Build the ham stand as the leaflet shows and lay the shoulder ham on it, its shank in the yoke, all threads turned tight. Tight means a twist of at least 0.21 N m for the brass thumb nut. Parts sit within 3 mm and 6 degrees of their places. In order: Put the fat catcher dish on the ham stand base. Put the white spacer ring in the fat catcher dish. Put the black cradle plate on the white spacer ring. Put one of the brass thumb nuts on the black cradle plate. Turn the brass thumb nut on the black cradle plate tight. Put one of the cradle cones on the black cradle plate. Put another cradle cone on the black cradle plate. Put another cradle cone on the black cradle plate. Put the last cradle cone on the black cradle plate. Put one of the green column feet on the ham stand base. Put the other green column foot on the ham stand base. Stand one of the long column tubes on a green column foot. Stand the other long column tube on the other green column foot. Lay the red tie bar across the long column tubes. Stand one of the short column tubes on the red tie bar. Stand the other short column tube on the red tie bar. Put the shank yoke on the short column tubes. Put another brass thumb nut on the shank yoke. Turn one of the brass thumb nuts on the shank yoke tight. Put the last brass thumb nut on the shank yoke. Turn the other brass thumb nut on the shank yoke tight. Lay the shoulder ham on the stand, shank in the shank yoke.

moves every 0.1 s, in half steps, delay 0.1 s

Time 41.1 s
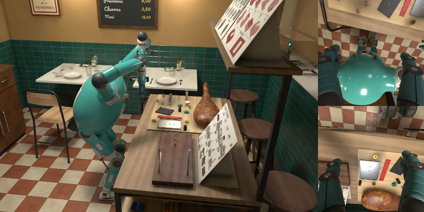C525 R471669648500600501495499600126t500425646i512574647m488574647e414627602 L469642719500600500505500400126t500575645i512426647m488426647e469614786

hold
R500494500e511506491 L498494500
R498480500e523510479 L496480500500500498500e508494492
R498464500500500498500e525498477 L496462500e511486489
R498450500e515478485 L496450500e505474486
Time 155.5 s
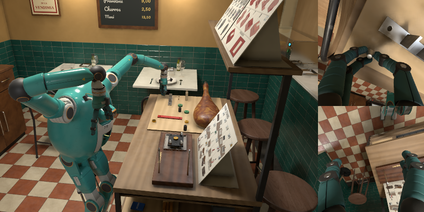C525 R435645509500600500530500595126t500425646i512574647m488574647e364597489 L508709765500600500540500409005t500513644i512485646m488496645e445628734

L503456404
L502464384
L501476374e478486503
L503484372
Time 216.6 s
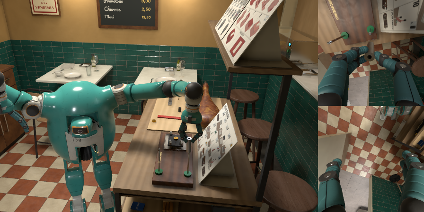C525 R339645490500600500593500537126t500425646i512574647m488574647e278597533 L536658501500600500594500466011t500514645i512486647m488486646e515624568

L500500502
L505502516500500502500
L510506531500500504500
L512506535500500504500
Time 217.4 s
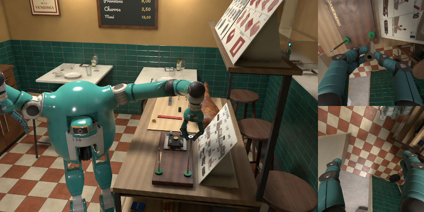C525 R339645490500600500593500537126t500425646i512574647m488574647e278597533 L539660509497600500594502466011t500514645i512486647m488486646e519626576

L500516500
L500528502
L498542500
L500552500
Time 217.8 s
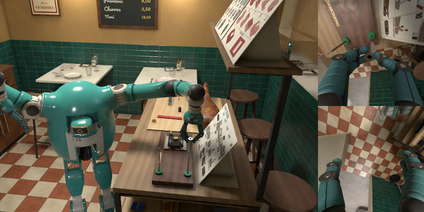C525 R339645490500600500593500537126t500425646i512574647m488574647e278597533 L538665509497600500594502466011t500514645i512486647m488486646e520628577

L500558500t500491497i500510496
L500560500
L500562500
L500562500
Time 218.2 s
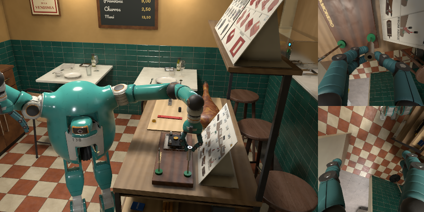C525 R339645490500600500593500537126t500425646i512574647m488574647e278597533 L538678509497600500594502466011t500514645i512487646m488486646e522633579

L500560500
L500556500
L500552500
L500540500
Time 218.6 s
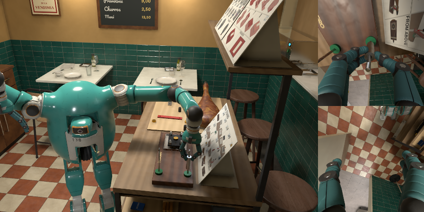C525 R339645490500600500593500537126t500425646i512574647m488574647e278597533 L538691509497600500594502465011t500514645i512487647m488486646e523637580

L500526500
hold
L500502500
hold
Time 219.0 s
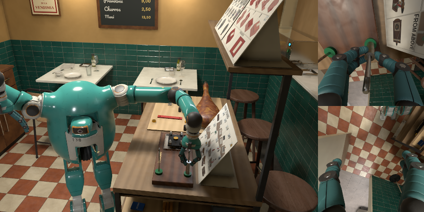C525 R339646490500600500593500537126t500425646i512574647m488574647e278597533 L538696509497600500594502465011t500514645i512487646m488486646e523639581

hold
L500502500t500493497i500507497m500505498
Lt500498499i500503499m500502499
Lt500501500i500499500m500499500
Lt500502500i500498500m500498500
Lt500503500i500497500m500497500
Lt500504500i500496500m500496500
Lt500508500i500491500m500490500
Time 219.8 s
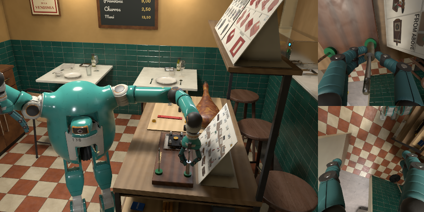C525 R339646490500600500593500537126t500425646i512574647m488574647e278597533 L538696509497600500594502465018t500518645i512483647m488483646e523639580

Lt500507500i500491500
Li500495500m500496500
hold
L500496500
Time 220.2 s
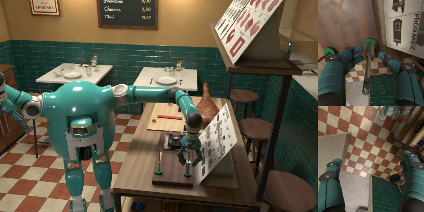C525 R339645490500600500593500537126t500425646i512574647m488574647e278597533 L538696509497600500594502465032t500525646i512476647m488476646e523639580

L502472500
L502444500
L502416500
L504400504
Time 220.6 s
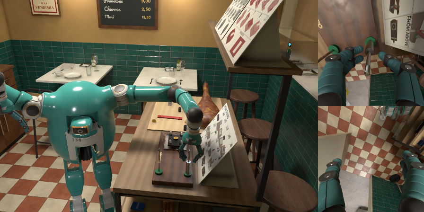C525 R339645490500600500593500537126t500425646i512574647m488574647e278597533 L539685509497600500594502466032t500525646i512476647m488476646e522635580

L509408527
L513434555
L519472589500498500500
L524508613500496500500
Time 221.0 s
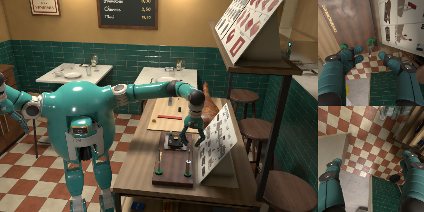C525 R339646490500600500593500537126t500425646i512574647m488574647e278597533 L541671520498600500594502466032t500525646i512476647m488476646e523629589

L523528619500496500500
L522532611500496498500
L517528585
L511522559
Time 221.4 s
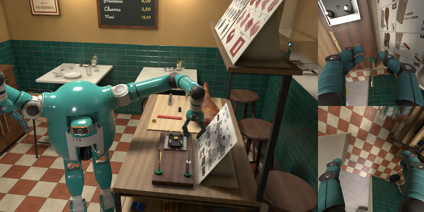C525 R339645491500600500593500537126t500425646i512574647m488574647e278597533 L545677543499600499595501469032t500525646i512476647m488476646e522626612

L504514528
hold
L502500500
hold
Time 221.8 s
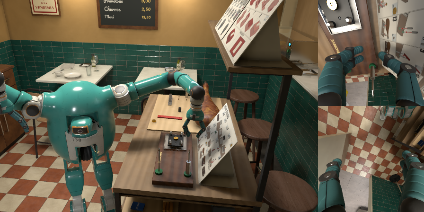C525 R339646490500600500593500537126t500425646i512574647m488574647e278597533 L546679547499600500595501468032t500525646i512476647m488476646e521625616

L500500500 B499501501
B495504509
B486510525
B476517542
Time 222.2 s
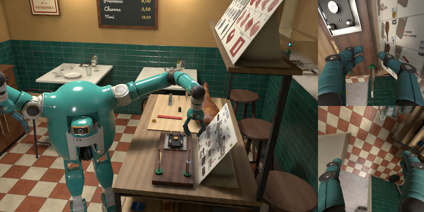C525 R343646491500600501592499540126t500425646i512574647m488574647e281597533 L548679554499600500596501471032t500525646i512476647m488476646e521625623

B468522555
B463525563
B462526567
B464525564
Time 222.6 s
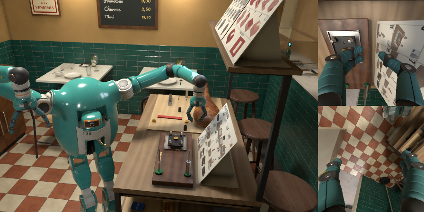C525 R365645504500600500583500555126t500425646i512574647m488574647e297597533 L555679602499600499599501489032t500525646i512476647m488476646e516625665

B468522556
B476517543
B485510526
B494504511
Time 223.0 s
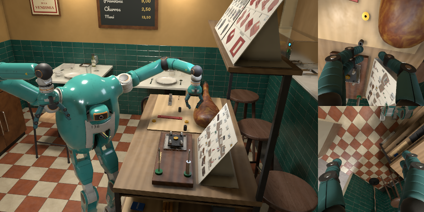C525 R379645516500600500575500566126t500425646i512574647m488574647e308597534 L555679639499600499600501503032t500525646i512476647m488476646e508625695

B497505509
B494511519
B487519533
B482525544
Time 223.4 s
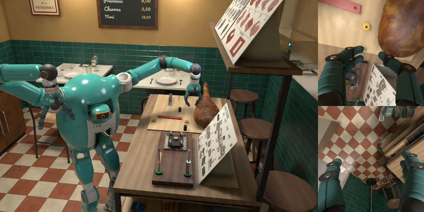C525 R386646518500600501571499570126t500425646i512574647m488574647e314597535 L555679651499600500600501508032t500525646i512476647m488476646e505625706

B478530551
B476532555
B476532556
B478530553
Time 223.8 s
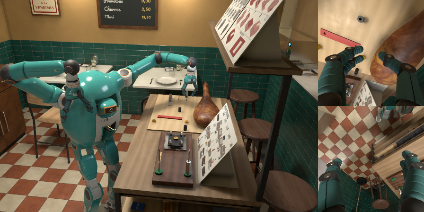C525 R406645536500600500559500581126t500425646i512574647m488574647e332597540 L552679694499600499597501524032t500525646i512476647m488476646e493625739

B480527548
B484522539
B489515528
B494508515
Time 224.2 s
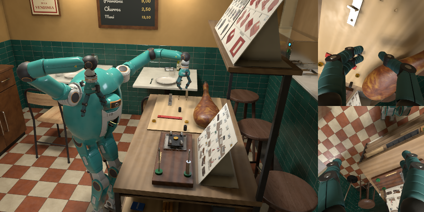C525 R419645551500600500549500587126t500425646i512574647m488574647e345597546 L544679726499600499593501535032t500525646i512476647m488476646e481625763

hold
hold
hold
hold
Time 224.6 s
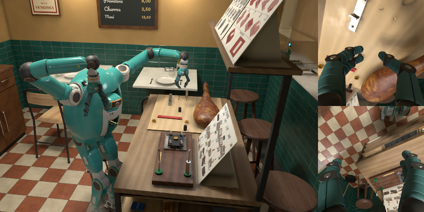C525 R420646551500600500548500587126t500425646i512574647m488574647e346597546 L544679726499600499593501536032t500525646i512476647m488476646e480625764

hold
hold
hold
hold
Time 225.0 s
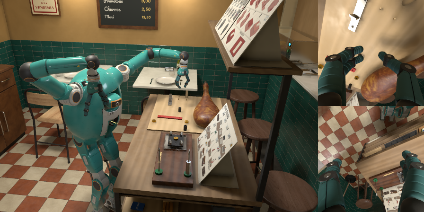C525 R420645551500600500548500587126t500425646i512574647m488574647e346597546 L544679727499600499593501536032t500525646i512476647m488476646e480625764

L507500520
L518504545500498500500
L526510572
L533516590500498500500
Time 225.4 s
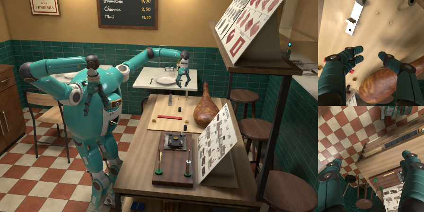C525 R420645551500600500548500587126t500425646i512574647m488574647e346597546 L547679735499600499593501537032t500525646i512476647m488476646e480625765

L539522600502496498500
L538530602502496498500
L537534596
L533536586502498498500
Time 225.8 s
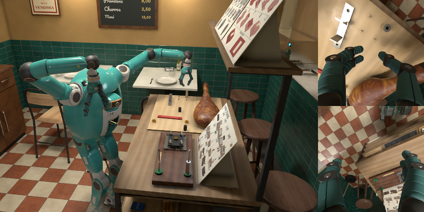C525 R420645551500600500548500587126t500425646i512574647m488574647e346597546 L555685757499600499592501539032t500525646i512476647m488476646e481628764

L524530565
L516522545502498498500
L509512523
L504504506
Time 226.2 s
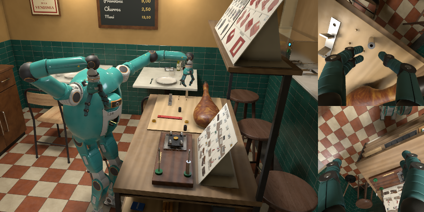C525 R420645551500600500548500588126t500425646i512574647m488574647e346597546 L558690767500600500592500540032t500525646i512476647m488476646e485631762

hold
hold
L500518500t500499500
L502538502t500496499i500503499m500502500
L502550502t500499500i500501500m500501500
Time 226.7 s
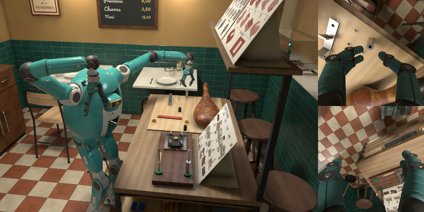C525 R420645551500600500548500587126t500425646i512574647m488574647e346597546 L558693767500600500592500540031t500524646i512476647m488476646e485632763

L502550500
L500542500
L498528500t500501500
L498514500
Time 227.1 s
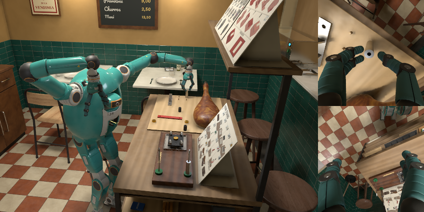C525 R420645551500600500548500587126t500425646i512574647m488574647e346597546 L559702768500600500592500540029t500523645i512477647m488477646e485635763

L500504500
hold
hold
Lt500495500i500505500m500504500
hold
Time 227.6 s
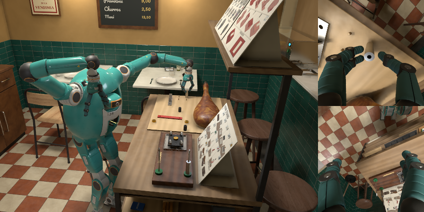C525 R420645551500600500548500587126t500425646i512574647m488574647e346597546 L559703768500600500592500540028t500523645i512477647m488478646e485635763

Lt500495500i500505500m500504500
Lt500495500i500505500m500504500
Lt500495500i500505500m500504500
Lt500495500i500505500m500504500
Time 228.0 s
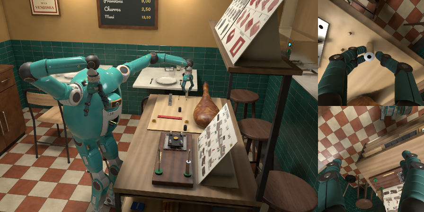C525 R420645551500600500548500587126t500425646i512574647m488574647e346597546 L559703768500600500592500540016t500516645i512483647m488483646e485635763

Lt500495500i500505500m500504500
Lt500499500i500501500m500499500
Lt500496498i500504498m500502499
Lt500492496i500507497m500506498
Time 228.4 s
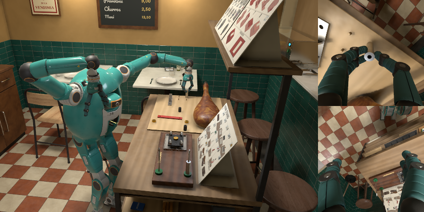C525 R420645551500600500548500588126t500425646i512574647m488574647e346597546 L559703768500600500592500540014t500515646i512484647m488484646e485635763

Lt500490495i500509496m500509497
hold
L500490500t500491496i500509497
L500472500t500492497i500507498m500506498
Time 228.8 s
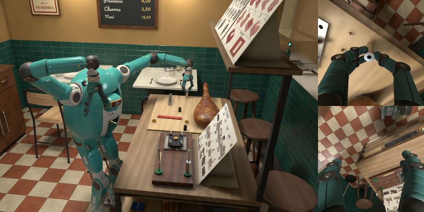C525 R420645551500600500548500587126t500425646i512574647m488574647e346597546 L559703768500600500592500540011t500513645i512486646m488485646e485635763

L498450494t500494498i500506498m500505498
L495432480500502500500
L489430451500506500500t500492497i500507498m500506498
L479440417500510500500t500491497
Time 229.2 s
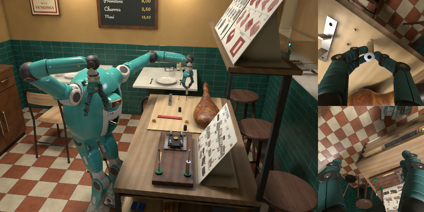C525 R420645551500600500548500588126t500425646i512574647m488574647e346597546 L558690763501600500592499538012t500514645i512486647m488485646e483630763

L470452390500512502500t500490496i500508497m500507497
L468460382500512502500
L468464382500514500500
L469468380498514500500
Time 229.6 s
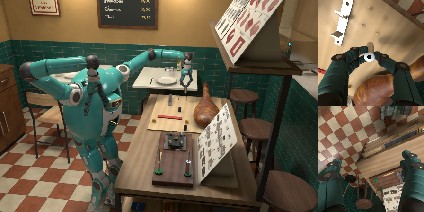C525 R420645551500600500548500587126t500425646i512574647m488574647e346597546 L551681738501600501596499529011t500513645i512486647m488485646e482627764

L469472380498514502500e521498479
L467476378498514502500e530498472
L467478376500514502500
L467484378500514502500
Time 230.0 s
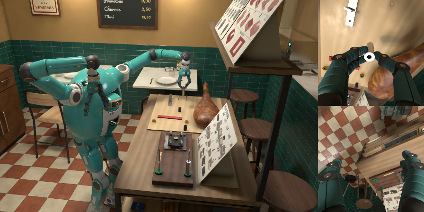C525 R420646551500600500548500587126t500425646i512574647m488574647e346597546 L544676712500600501598500519011t500513645i512486647m488485646e488627758

L469486380498514500500
L468492384498512500500
L473496400500510500500
L480502427500508502500
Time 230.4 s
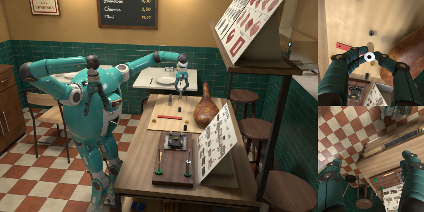C525 R420645551500600500548500588126t500425646i512574647m488574647e346597546 L538675688501600500599499510011t500513645i512486647m488485646e497630747

L488502457500506502500
L495502484
hold
L500500500498500500500
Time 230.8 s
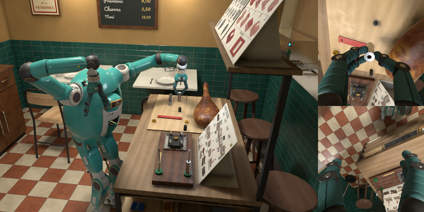C525 R420645551500600500548500588126t500425646i512574647m488574647e346597546 L537675682500600501600500508011t500513645i512486647m488485646e499631744

hold
hold
B501499500
B502496499
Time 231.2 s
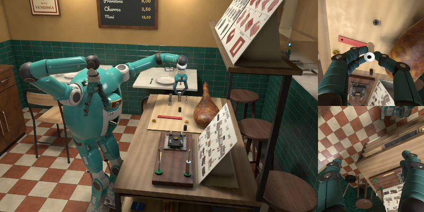C525 R420645551500600500548500587126t500425646i512574647m488574647e346597545 L537675682500600500600500508011t500513645i512486647m488485646e499631744

L500498500 B504492498
B506487498
B508483498
B510479497
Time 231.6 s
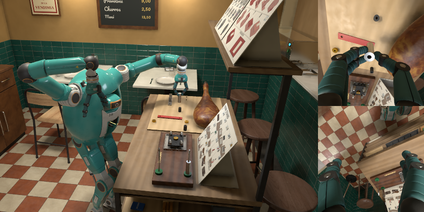C525 R419645546500600500549500587126t500425646i512574647m488574647e345597540 L537675676500600500600500507011t500513645i512486647m488485646e499631738

B511476496
B513473495
B514470495
B516467494
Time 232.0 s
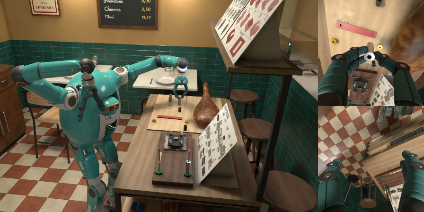C525 R416645533500600500550500587126t500425646i512574647m488574647e342597528 L536675661500600500600500506011t500513645i512486647m488485646e500631724

B517465494
B517463494
B517462494
B518462494
